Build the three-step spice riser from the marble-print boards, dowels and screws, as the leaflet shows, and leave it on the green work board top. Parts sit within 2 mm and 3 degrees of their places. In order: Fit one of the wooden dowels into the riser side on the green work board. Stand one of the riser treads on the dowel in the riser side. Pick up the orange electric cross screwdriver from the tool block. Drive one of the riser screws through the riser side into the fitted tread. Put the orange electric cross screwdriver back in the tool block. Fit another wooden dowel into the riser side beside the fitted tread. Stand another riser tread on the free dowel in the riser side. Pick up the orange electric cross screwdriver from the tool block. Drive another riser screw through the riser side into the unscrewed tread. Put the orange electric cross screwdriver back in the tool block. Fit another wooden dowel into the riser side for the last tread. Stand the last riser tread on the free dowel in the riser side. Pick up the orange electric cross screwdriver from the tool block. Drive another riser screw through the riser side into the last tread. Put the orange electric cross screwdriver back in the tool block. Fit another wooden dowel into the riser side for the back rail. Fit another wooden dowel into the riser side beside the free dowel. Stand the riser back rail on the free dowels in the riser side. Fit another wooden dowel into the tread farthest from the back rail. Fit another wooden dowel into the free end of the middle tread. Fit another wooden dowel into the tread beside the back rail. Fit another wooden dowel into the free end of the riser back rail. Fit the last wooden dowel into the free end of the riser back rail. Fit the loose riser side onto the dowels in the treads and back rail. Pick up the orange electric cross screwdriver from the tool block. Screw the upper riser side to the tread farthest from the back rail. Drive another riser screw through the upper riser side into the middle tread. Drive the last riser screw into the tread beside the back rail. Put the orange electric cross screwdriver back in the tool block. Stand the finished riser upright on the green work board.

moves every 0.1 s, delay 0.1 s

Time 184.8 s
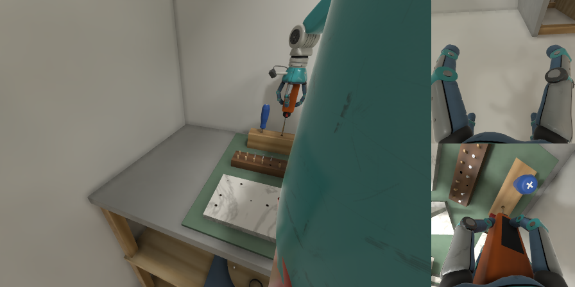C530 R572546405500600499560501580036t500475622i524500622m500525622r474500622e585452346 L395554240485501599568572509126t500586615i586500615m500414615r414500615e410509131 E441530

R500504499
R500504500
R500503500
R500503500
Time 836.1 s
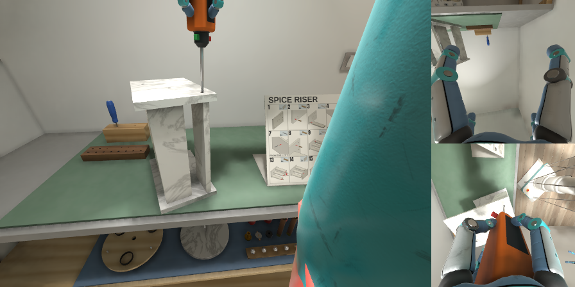C530 R494485344498600501436500423035t500477622i527500622m500526622r478500622e565448352 L383543203478502598428567483126t500586615i586500615m500414615r414500615e418491106 E445530

R500514501
hold
R500515501
hold
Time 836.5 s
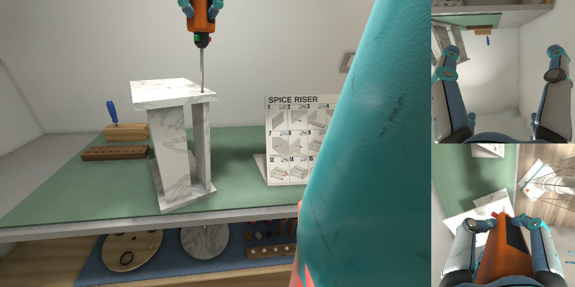C530 R494486344498600501436500423035t500477622i527500622m500526622r478500622e565448352 L383543203478502598428567483126t500586615i586500615m500414615r414500615e418491106 E445530

R500515502
R500515502
hold
hold
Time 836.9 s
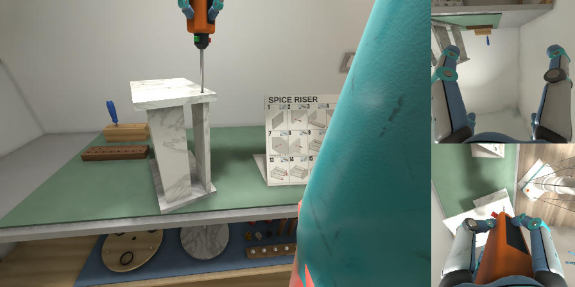C530 R494486344498600501436500423035t500477622i527500622m500526622r478500622e565449352 L383543203478502598428567483126t500586615i586500615m500414615r414500615e418491106 E445530

hold
hold
R501515501
hold
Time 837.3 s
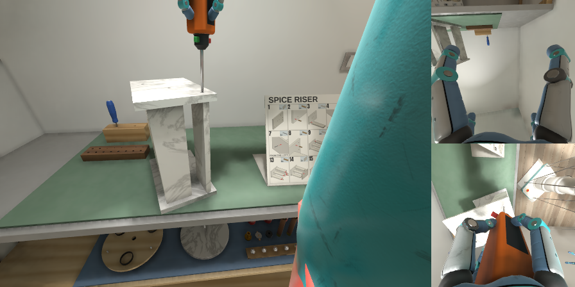C530 R494486344498600501437500423036t500477622i527500622m500526622r478500622e565449352 L383543203478502598428567483126t500586615i586500615m500414615r414500615e418491106 E445530

R500515502
R500516502
hold
hold
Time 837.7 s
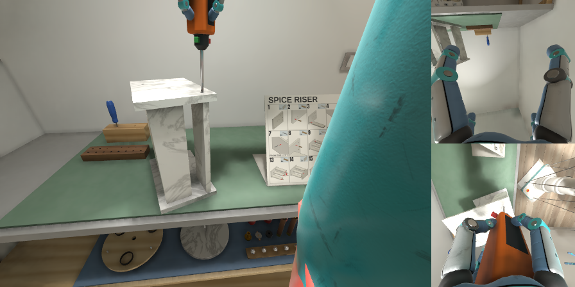C530 R494486344498600501437500422036t500477622i527500622m500526622r478500622e565449352 L383543203478502598428567483126t500586615i586500615m500414615r414500615e418491106 E445530

R500510502
R500505502
R500504501
R501504500
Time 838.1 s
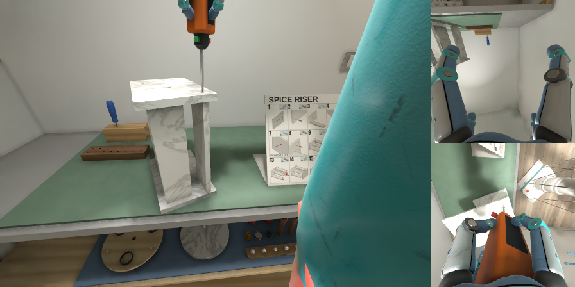C530 R494486344499600501437500422036t500477622i527500622m500526622r478500622e565449352 L383543203478502598428567483126t500586615i586500615m500414615r414500615e418491105 E445530

hold
hold
R501505501
R501512501
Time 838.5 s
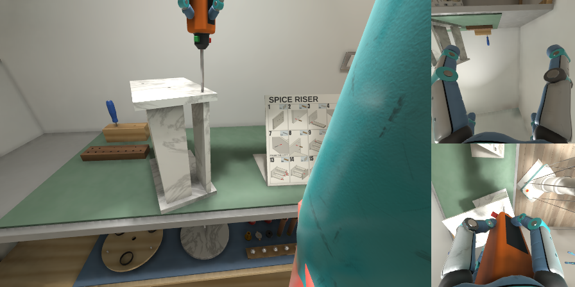C530 R494486344499600501437500423036t500477622i526500622m500526622r478500622e565449351 L383543203478502598428567483126t500586615i586500615m500414615r414500615e418491105 E445530

R501518500
R501518501
R500517502
hold
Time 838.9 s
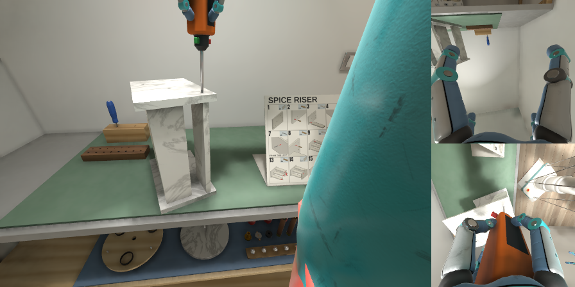C530 R494487344498600502436500423036t500477622i526500622m500526622r478500622e566449352 L383543203478502598428567483126t500586615i586500615m500414615r414500615e418491106 E445530

hold
R500516502
hold
hold
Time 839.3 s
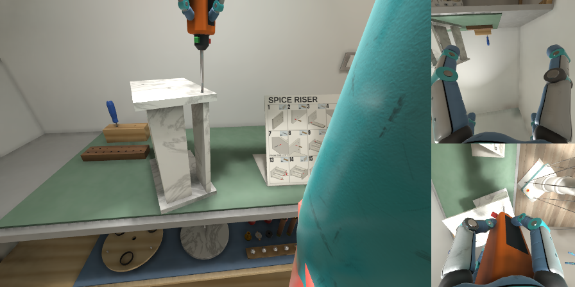C530 R494486344498600501437500422036t500477622i527500622m500526622r478500622e566449352 L383543203478502598428567483126t500586615i586500615m500414615r414500615e418491106 E445530

R500505501
R500497501
R501495501
hold
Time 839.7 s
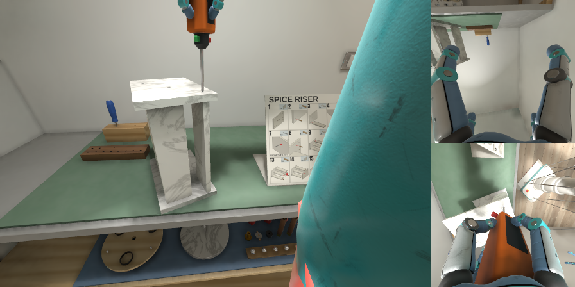C530 R494486344499600500436500423035t500477622i526500622m500526622r478500622e565449351 L383543203478502598428567483126t500586615i586500615m500414615r414500615e418491105 E445530

hold
hold
R501491499
R501484499500499500500
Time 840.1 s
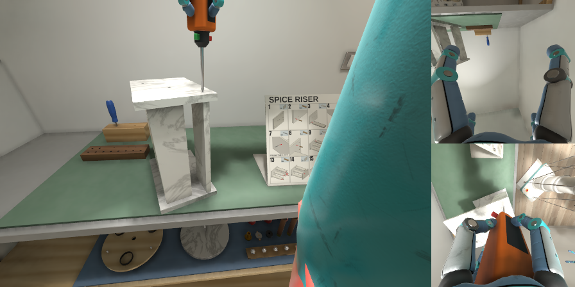C530 R494485344499600500435499424035t500477622i526500622m500526622r478500622e566448351 L383543203478502598428567483126t500586615i586500615m500414615r414500615e418490105 E445530

R500481498501498500500
R500484498
R500491499
R501496499
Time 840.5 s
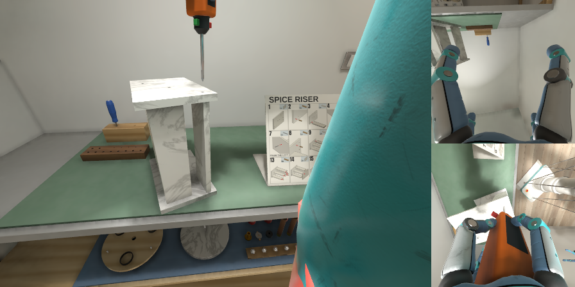C530 R494479344499600501437500423035t500477622i526500622m500526622r478500622e564447351 L383543203478502598428567483126t500586615i586500615m500414615r414500615e418491105 E445530

R501498499
hold
B501500501
B505500507
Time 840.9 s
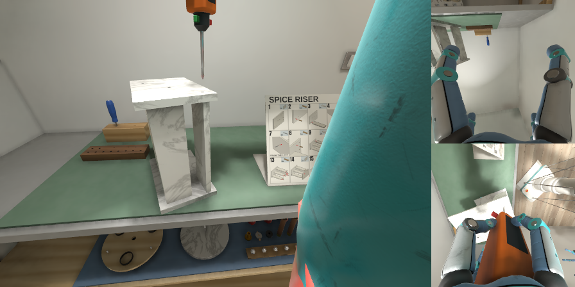C530 R494479344499600501437500423035t500477622i526500622m500526622r478500622e564447351 L383543203478502598428567483126t500586615i586500615m500414615r414500615e418491105 E445530

B514500520
L499500500 B525501536
R495499501500499500500 L497501500 B535501550
B542502561
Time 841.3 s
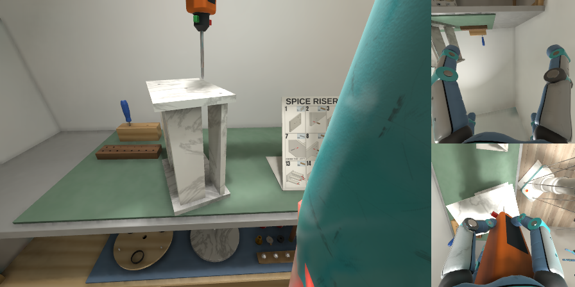C530 R494479344499600501437500423035t500477622i526500622m500526622r478500622e567447349 L383543203478502598428567483126t500586615i586500615m500414615r414500615e417491106 E445530

L500499499 B548503571
R500498500 B552505575
B554506572
B553507569
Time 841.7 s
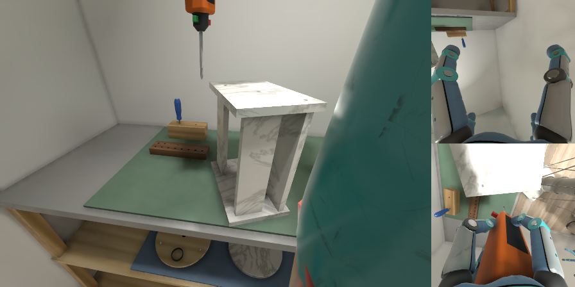C530 R494479344499600501437500422035t500477622i526500622m500526622r478500622e570447348 L383543202478502598428567483126t500586615i586500615m500414615r414500615e417490106 E445530

B551508560
B546509545
L499499500 B538510528
B529511517
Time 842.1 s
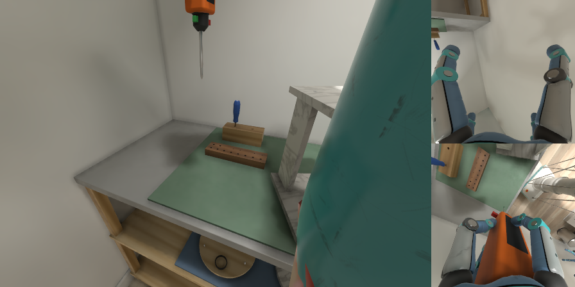C530 R494479344499600501437500422035t500477622i526500622m500526622r478500622e568447348 L383543202478502598428567483126t500586615i586500615m500414615r414500615e418490105 E445530

R504498498 L502499501 B518513503
R506497497 B507514490
L504497498
hold
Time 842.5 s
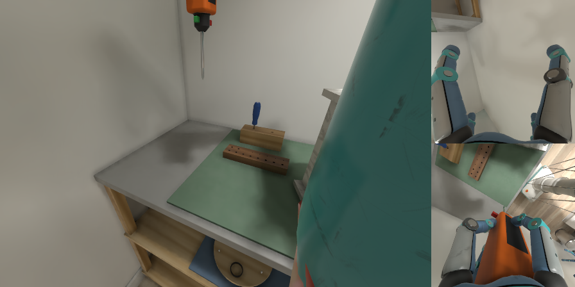C530 R495479344499600501437500422035t500477622i526500622m500526622r478500622e563447351 L384543203478502598428567483126t500586615i586500615m500414615r414500615e420491104 E445530

L501499498
hold
hold
hold
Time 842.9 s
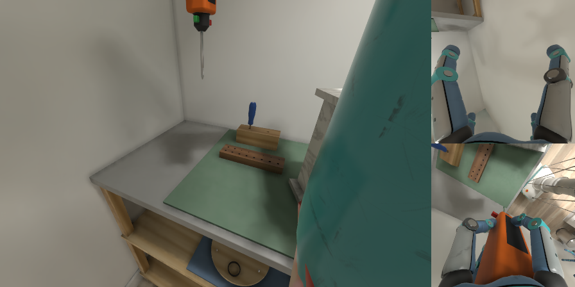C530 R494479344499600501437500422035t500477622i526500622m500526622r478500622e565447351 L383543203478502598428567483126t500586615i586500615m500414615r414500615e418491105 E445530

R502497499
hold
hold
R502500505499495501500 B500500500
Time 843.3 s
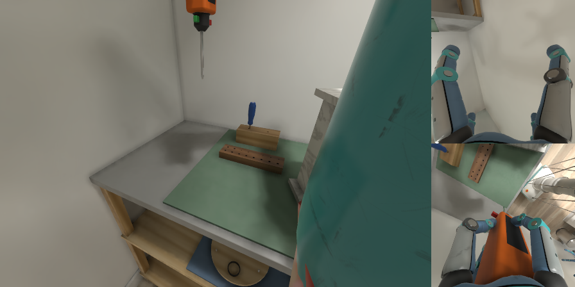C530 R494479344499600501437500422035t500477622i526500622m500526622r478500622e564447351 L383543203478502598428567483126t500586615i586500615m500414615r414500615e418491105 E445530

R505502510498488501500
R508507520497479503500
R513512528497470504500
R518515534497464505500
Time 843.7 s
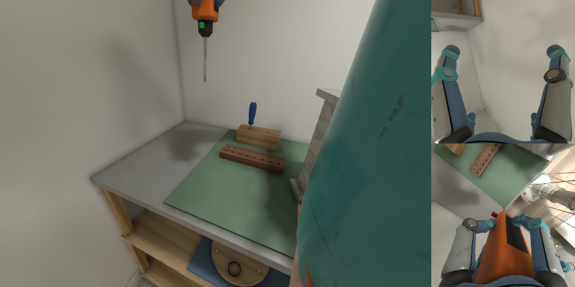C530 R497482350496600497457495410035t500477622i526500622m500526622r478500622e568448351 L383543203478502598428567483126t500586615i586500615m500414615r414500615e418491105 E445530

R519517536498462506500
R522520538499460507500
R526523540501458507500
R530525539502458507500
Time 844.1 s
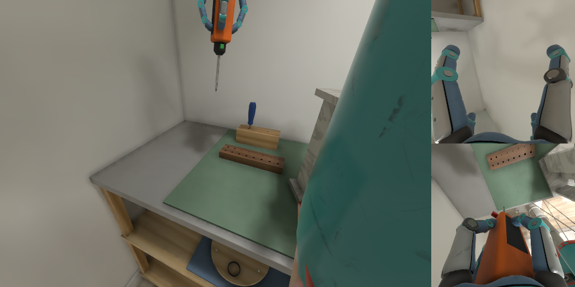C530 R505491366492599489514490401035t500477622i526500622m500526622r478500622e577451348 L383543203478502598428567483126t500586615i586500615m500414615r414500615e418491105 E445530

R531525537503459507500
R531525533505461506500
R531525531506461506500
R533526530506460505500
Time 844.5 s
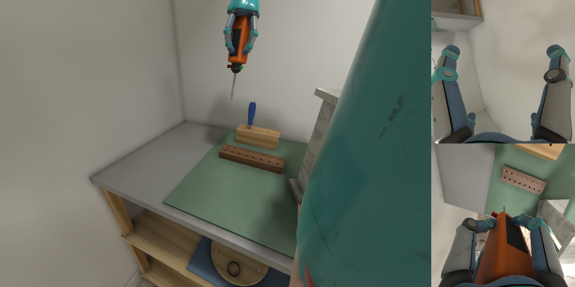C530 R518503381489599487567497426035t500477622i526500622m500526622r478500622e583452346 L383543203478502598428567483126t500586615i586500615m500414615r414500615e418491105 E445530

R536527530507458504500
R537528530507457503500
R537527529508456503500
R537527528508455502500
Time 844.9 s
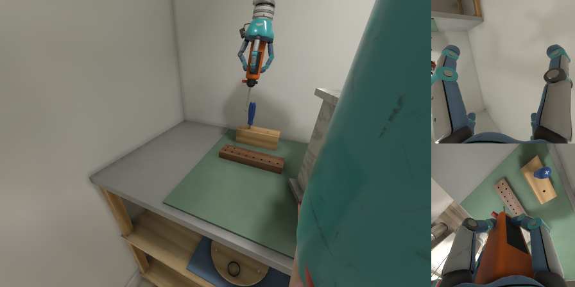C530 R533516395490599488598507479035t500477622i526500622m500526622r478500622e585453345 L383543203478502598428567483126t500586615i586500615m500414615r414500615e418491105 E445530

R537525526508456501500
R537524524508456499500
R536523524508456498500
R532519521506461497500
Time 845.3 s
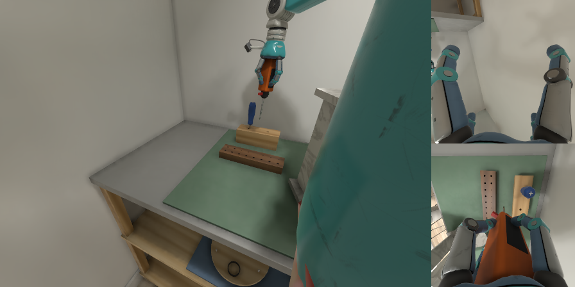C530 R550528406495600494590507543035t500477622i526500622m500526622r478500622e585457346 L383543203478502598428567483126t500586615i586500615m500414615r414500615e418491105 E445530

R528516517505466497500
R520511512504475498500
R513506507503483498500e497500502
R507502503502491499500e498498501
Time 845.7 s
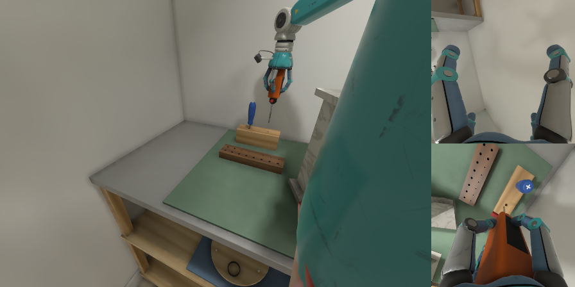C530 R560535413499600499562501578035t500477622i526500622m500526622r478500622e584461347 L383543203478502598428567483126t500586615i586500615m500414615r414500615e418491105 E445530

hold
hold
hold
hold
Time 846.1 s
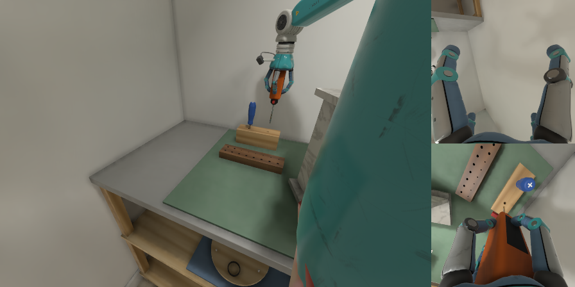C530 R561536414500600500558500581035t500477622i526500622m500526622r478500622e584461347 L383543203478502598428567483126t500586615i586500615m500414615r414500615e418491105 E445530

R500500500
R500503501
R500508501
R500512502499500499500
